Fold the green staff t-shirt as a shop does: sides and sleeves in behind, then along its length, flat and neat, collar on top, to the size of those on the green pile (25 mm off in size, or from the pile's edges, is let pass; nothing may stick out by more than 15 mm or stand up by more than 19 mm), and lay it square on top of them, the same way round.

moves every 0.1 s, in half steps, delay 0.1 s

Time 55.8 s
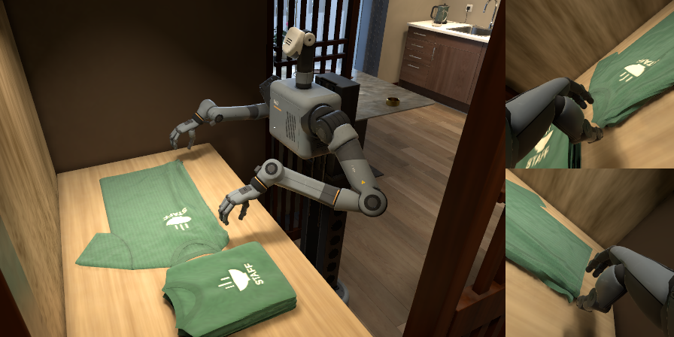C530 R413708663476597489413474458052t517513624i527580625m506581625r484581621e525681716 L479707524476596489587526541052t517488624i527419625m506419625r484419621e596685512

R468494484501500496500t500501500r500499500 L464494485501500496500t500499500r500501500
R450492477503500494500 L448492479503500494500
R441490472503500494500 L441492475504500493500i500501500m500501500
R437488468504500493500i500499500m500499500 L436488472503500494500
R434488468504500493500r500499500 L433486469503500494500r500501500
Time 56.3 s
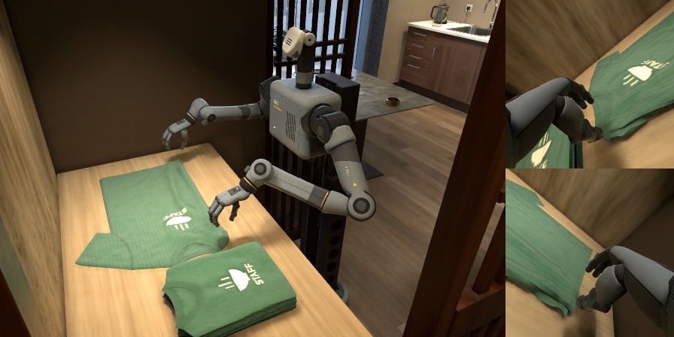C530 R402706657481598491412479458051t517513624i527580625m506581625r484581621e506682715 L468706519481598491588521542051t517487624i527420625m506420625r484420621e580687507

R428486465504500493500 L427486470504500493500t500499500
R425486463504502493500r500499500 L423486468504500493500i500501500m500501500r500501500
R423484463504502493500t500505500i500498500m500499500 L420488466504500493500t500496499i500502499m500502499
R423484463504500493500t500502500i500499500r500499500 L421488464504500493500t500499500i500501500r500501500e418478488
R423484463504500493500t500503500i500498500m500498500 L421486467504500493500
